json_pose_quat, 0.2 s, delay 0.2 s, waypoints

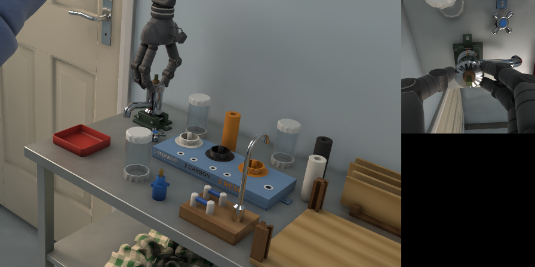R 895 17 938, 0 0 -100, -99 15 0, 38, tips 0 -31 176, 15 29 177, -15 31 177. Camera -181 -831 1425, 77 49 -42, 58 -81 11
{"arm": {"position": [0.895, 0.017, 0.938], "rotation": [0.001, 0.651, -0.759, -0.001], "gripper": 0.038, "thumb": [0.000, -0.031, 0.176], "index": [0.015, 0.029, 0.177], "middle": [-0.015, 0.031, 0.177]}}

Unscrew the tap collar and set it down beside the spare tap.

{"arm": {"position": [0.896, 0.023, 0.938], "rotation": [-0.003, 0.890, -0.456, 0.002], "gripper": 0.024, "thumb": [0.000, 0.002, 0.160], "index": [0.015, 0.003, 0.168], "middle": [-0.015, 0.002, 0.168]}}
